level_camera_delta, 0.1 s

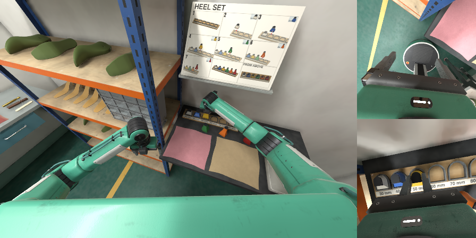R 218 652 625, 14 91 40, 94 0 -33, 27. L -153 575 262, 0 100 0, 100 0 2, 110. Base. Camera 730, 0 76 65, 100 0 0

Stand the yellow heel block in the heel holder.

R501509504500500498490 L500500500500500500500 B500500500
